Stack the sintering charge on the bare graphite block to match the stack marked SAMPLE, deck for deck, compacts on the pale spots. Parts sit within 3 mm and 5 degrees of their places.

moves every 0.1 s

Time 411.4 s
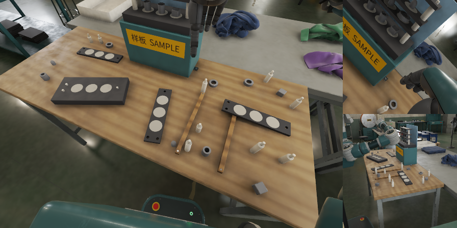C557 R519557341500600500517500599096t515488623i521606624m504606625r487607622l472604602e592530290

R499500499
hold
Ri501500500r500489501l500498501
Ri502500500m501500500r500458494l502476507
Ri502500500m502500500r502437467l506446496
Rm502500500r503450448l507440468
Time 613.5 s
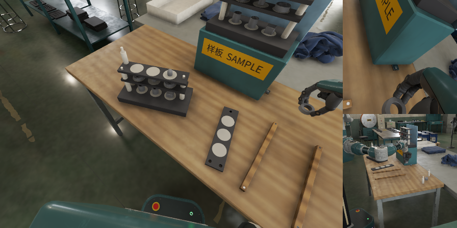C557 R616603322501600500486500599034t515522624i524571625m506570625r490542557l478542551e628557216

R444486503r500502499
R444487504500498501500
R445487505500497501500
R445486505500497500500
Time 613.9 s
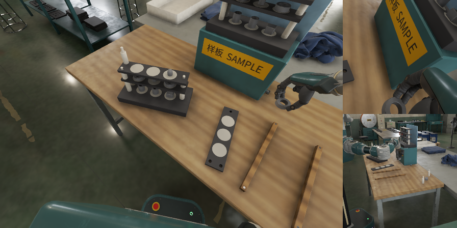C557 R593597324500600500482500598034t515522624i524571625m506570625r490543556l478542551e629556222

R445486506500497500500
R444486507500497500500e497487532
R445486508500497500500e496483536
R445485509e494483539
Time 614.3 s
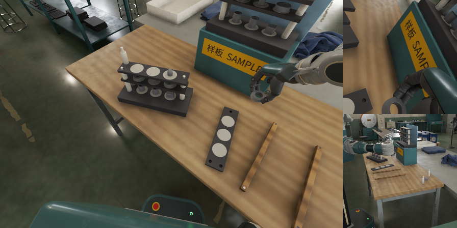C557 R571592327501600500478500598034t515522624i524571625m506570625r490543556l478542551e628551236

R445487510500498500500
R446486512500497500500
R446486513500497500500
R446486513501497500500
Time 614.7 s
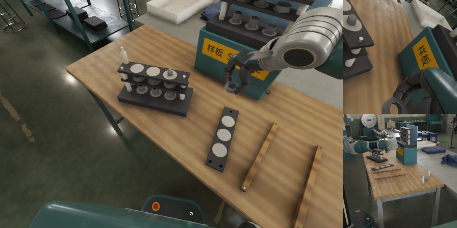C557 R548586332501600500475501597034t515522624i524571625m506570625r490543556l478542551e622546256

R446486514501497500500e474483546
R447486516e471482544
R447486517500498500500e467483543
R447486518501497500500e464487541
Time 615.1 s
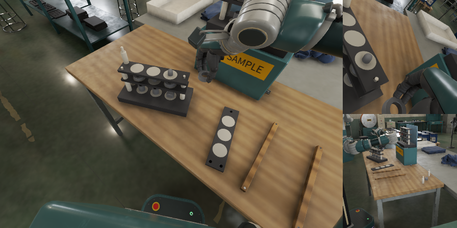C557 R526581338501600499471501596034t515522624i524571625m506570625r490543556l478542551e610538275

R448486518501497500500e462489538
R448487518501497500500e460488534
R447489518e457489532
R446492519501498501500e454492530
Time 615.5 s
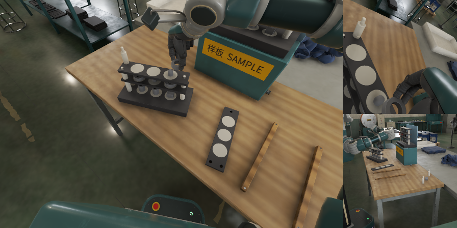C557 R504576346501600500468500595034t515522624i523571625m506570625r490543556l478542551e593533290

R448498518500498501500t501521495e455497527
R451506517e456502524
R461514513501499500500e464507519
R476519507e479510512
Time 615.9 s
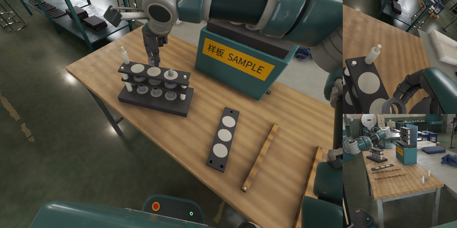C557 R487580352501600500466500594034t515522624i523571625m506570625r490543556l478542551e576533300

R490516502e492509506
R497509500e498505502
hold
hold
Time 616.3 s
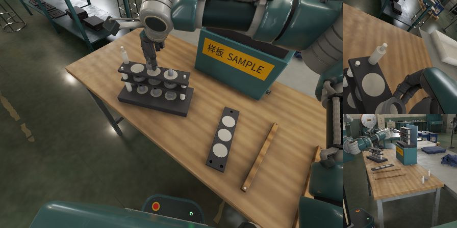C557 R485583353500600500466500594034t515521624i523571625m506570625r490543556l478542551e573535301

hold
R501506498
R502513497
R502514498
R500510499
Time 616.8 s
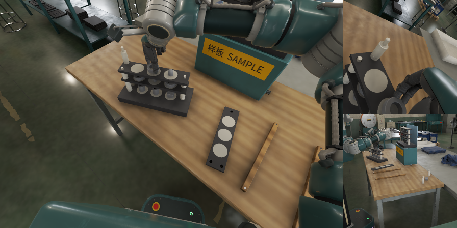C557 R486587353500600500466500594034t515521624i523571625m506570625r490543556l478542551e574537301

R499505499
hold
hold
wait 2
R499500499
